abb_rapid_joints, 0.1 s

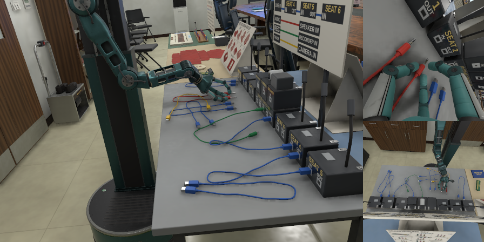R joints -101 13 85 25 -58 56, -28 549 21, 13 83 -54, 89 14 42, 24, tips 0 -20 152, 18 10 152, -18 10 152. Torso joints 648. Base. Camera 1254 387 508, -90 -5 -43, -1 99 -10
MoveAbsJ [-101.3,12.9,84.7,25.3,-58.0,56.3], vmax, fine, tool0;
g_MoveTo 24.3;
Set_thumb [0.0,-20.1,152.2];
Set_index [17.6,10.1,152.2];
Set_middle [-18.1,10.5,152.0];
Set_torso [647.6];
Set_base [0.0,0.0,0.0];

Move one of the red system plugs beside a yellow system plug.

MoveAbsJ [-101.3,12.9,83.6,25.7,-57.0,55.6], vmax, fine, tool0;
g_MoveTo 23.0;
Set_thumb [0.0,-19.9,152.7];
Set_index [17.5,9.7,152.5];
Set_middle [-18.0,10.0,152.3];
